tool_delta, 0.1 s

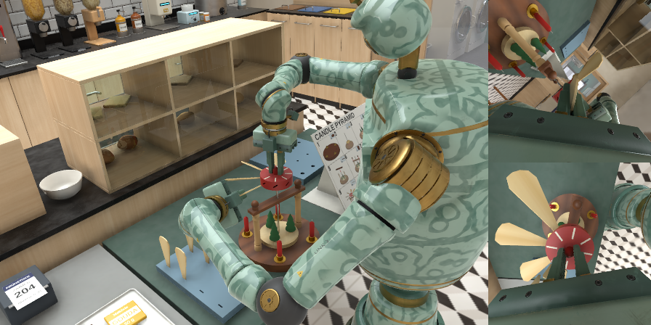R 47 585 1026, 0 100 1, 88 1 -47, 17. L -54 615 949, 44 29 85, -35 -82 46, 2. Base. Camera 853, -3 48 88, 100 7 0

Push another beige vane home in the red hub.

R500500500500500500483 L498501502500500500498 B500500500
